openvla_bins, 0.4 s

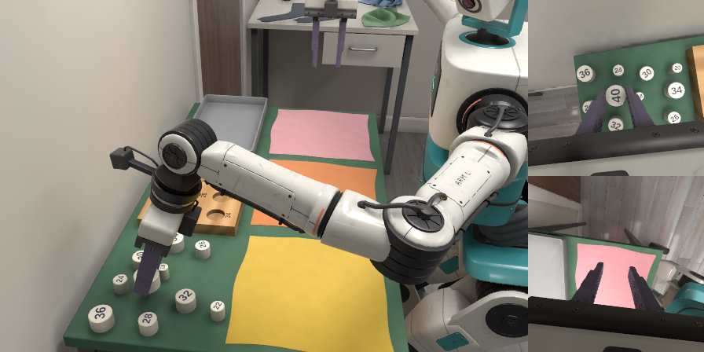R 165 -300 1309, -2 88 48, 99 7 -10, 50. L -186 159 790, -34 76 55, 12 -55 83, 39. Base. Camera 1468, 0 -83 -55

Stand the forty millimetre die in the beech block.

128 128 128 128 128 128 100 135 105 139 128 128 128 67 128 128 128
